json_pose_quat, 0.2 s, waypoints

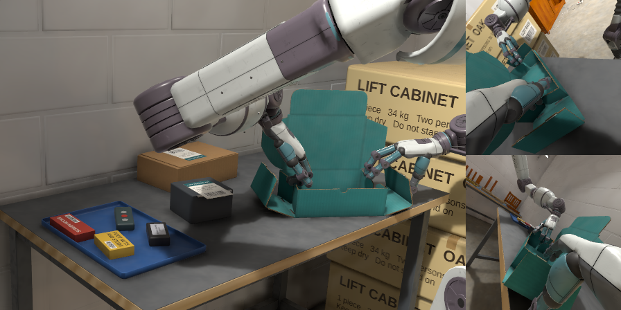R 599 -159 65, 13 44 -89, 12 88 45, 115, tips 21 -10 153, 30 125 154, 6 126 154. L 628 172 73, 21 22 -95, 3 97 23, 0, tips 83 -118 99, 33 -101 130, 7 -105 137. Base. Camera -784 747 571, 92 -29 -27, -29 -96 6
{"right": {"position": [0.599, -0.159, 0.065], "rotation": [0.049, 0.073, 0.969, 0.230], "gripper": 0.115, "thumb": [0.021, -0.010, 0.153], "index": [0.030, 0.125, 0.154], "middle": [0.006, 0.126, 0.154]}, "left": {"position": [0.628, 0.172, 0.073], "rotation": [0.105, 0.026, 0.988, 0.113], "gripper": 0.000, "thumb": [0.083, -0.118, 0.099], "index": [0.033, -0.101, 0.130], "middle": [0.007, -0.105, 0.137]}, "base": [0.000, 0.000, 0.000]}

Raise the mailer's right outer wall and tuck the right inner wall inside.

{"right": {"position": [0.602, -0.145, 0.058], "rotation": [0.028, 0.080, 0.957, 0.277], "index": [0.030, 0.126, 0.154]}, "left": {"position": [0.627, 0.175, 0.065], "rotation": [0.104, 0.029, 0.986, 0.126], "index": [0.035, -0.101, 0.131], "middle": [0.007, -0.106, 0.139]}, "base": [0.000, 0.000, 0.001]}
